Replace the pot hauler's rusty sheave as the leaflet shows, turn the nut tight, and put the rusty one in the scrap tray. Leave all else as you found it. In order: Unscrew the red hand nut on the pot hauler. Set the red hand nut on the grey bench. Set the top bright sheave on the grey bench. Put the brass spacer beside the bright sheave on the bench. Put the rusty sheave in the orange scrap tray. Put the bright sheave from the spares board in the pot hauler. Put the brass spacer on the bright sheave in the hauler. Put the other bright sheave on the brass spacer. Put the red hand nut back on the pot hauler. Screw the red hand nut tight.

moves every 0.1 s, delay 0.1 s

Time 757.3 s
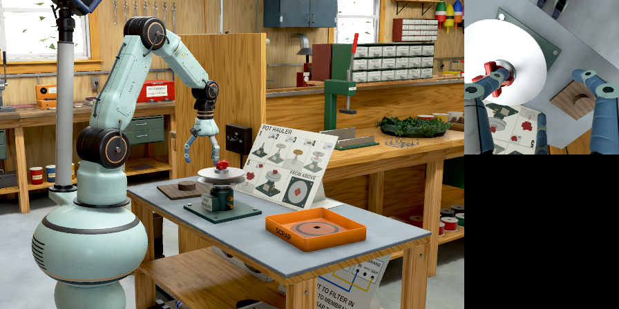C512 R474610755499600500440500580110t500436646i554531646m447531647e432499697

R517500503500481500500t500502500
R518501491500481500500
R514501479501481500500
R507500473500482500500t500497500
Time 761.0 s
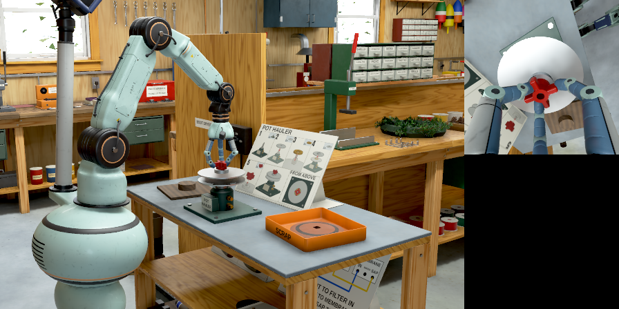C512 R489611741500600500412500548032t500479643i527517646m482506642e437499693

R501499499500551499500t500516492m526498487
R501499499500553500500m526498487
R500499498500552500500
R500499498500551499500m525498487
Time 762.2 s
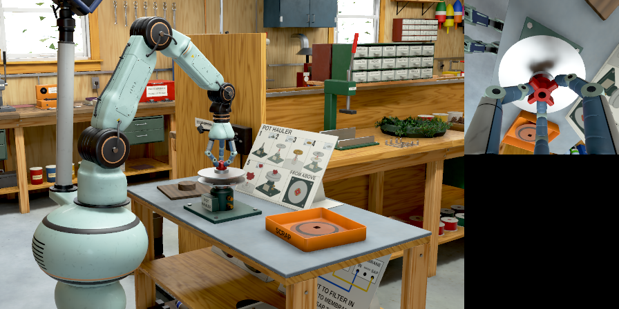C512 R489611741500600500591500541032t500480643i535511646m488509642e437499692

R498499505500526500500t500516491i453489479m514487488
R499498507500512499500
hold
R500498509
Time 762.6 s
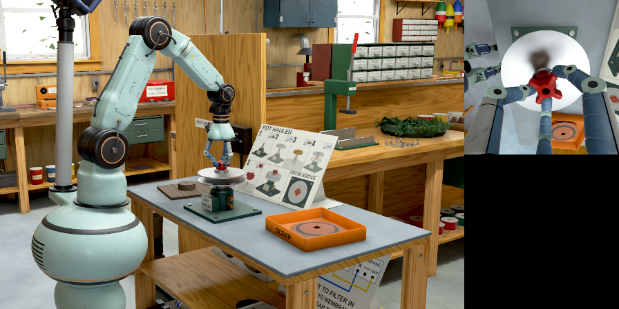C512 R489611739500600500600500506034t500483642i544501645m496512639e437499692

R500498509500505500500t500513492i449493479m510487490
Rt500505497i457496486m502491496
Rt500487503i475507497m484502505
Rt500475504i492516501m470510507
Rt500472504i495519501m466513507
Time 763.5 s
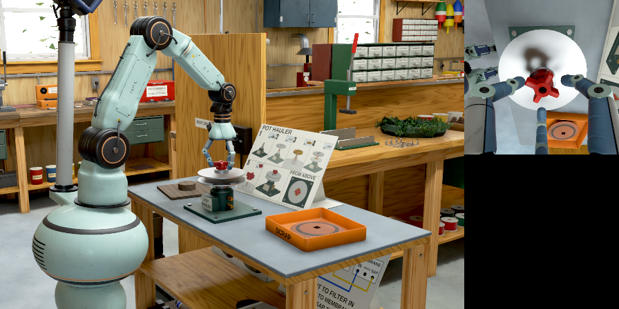C512 R489611740500600501600500504075t500453646i538522646m461523647e437499692

Rt500505501
Rt500512500
Rt500511500
hold
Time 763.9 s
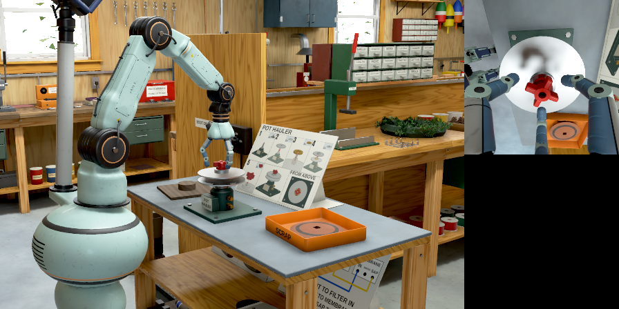C512 R489611741500600500600500502074t500453647i538522646m462522647e437499693

Rt500502500
R500499500
R500493500
R500485500501500498500t500494500i506503500m495503500
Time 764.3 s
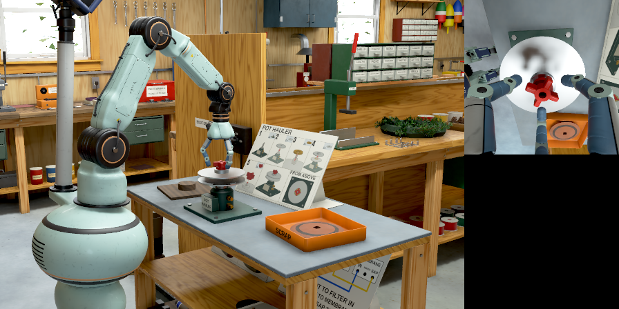C512 R489611741500600500600500502072t500456647i538522646m462522647e437499692

R500473499505500494500t500482500i516509500m484509500
R499463498508500490500t500470500i525514500m475515500
R499457496509500488500t500470500i526515500m474515500
R499456493510500487500i519511499m481511499
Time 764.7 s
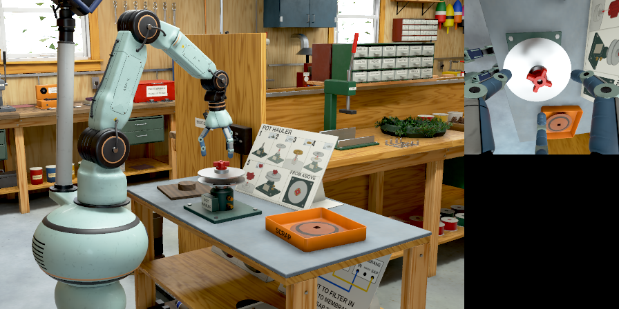C512 R489597741511599509599489502118t500432647i557533647m443533648e429494686

R500459489511500487500
R500461485511500486500t500497500i503502500
R501466485511500486500t500499500
R500473487510500487500
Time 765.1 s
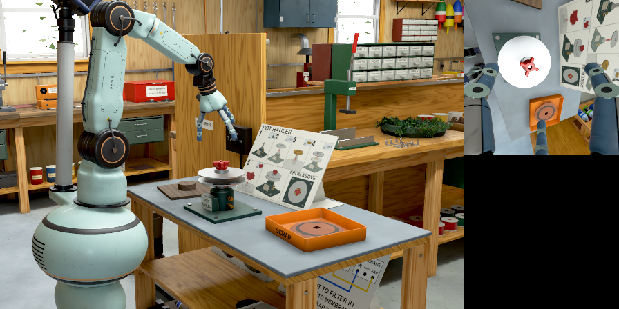C512 R490580736530592525595469498142t500418647i572541646m429541646e413488670

R500483491509500488500
R500490494508500489500
R500495497505500493500
hold
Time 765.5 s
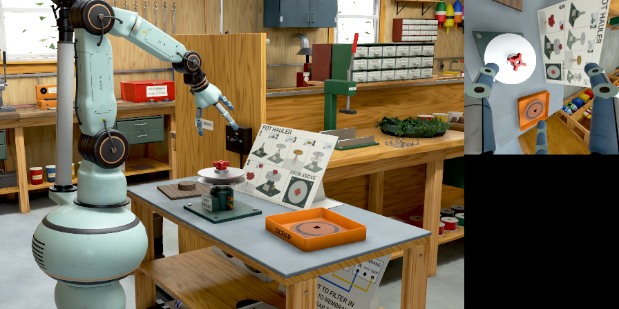C512 R490572733545582536589454493142t500418647i571541647m429541646e401487660

hold
hold
hold
hold
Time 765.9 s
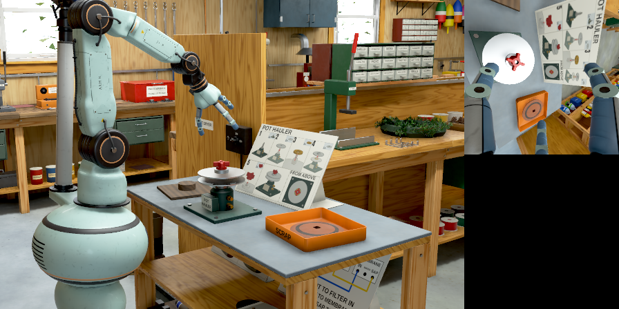C512 R490572733546581537588453493142t500418647i571541647m429541646e400487659

hold
hold
hold
hold
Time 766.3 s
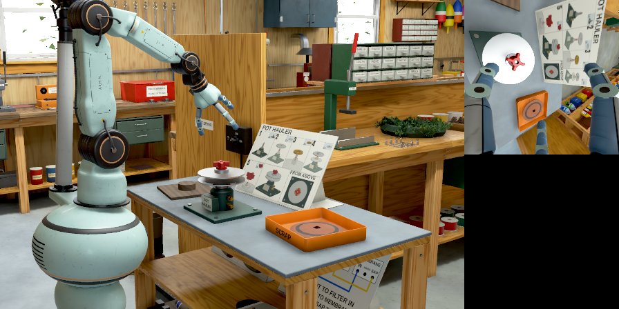C512 R490572733546581537588454493142t500418647i571541647m429541646e400487659

hold
hold
hold
hold
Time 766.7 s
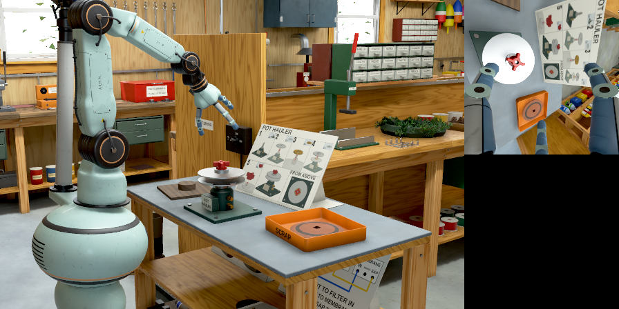C512 R490572733546581537588454493142t500418647i571541647m429541646e400487659

done
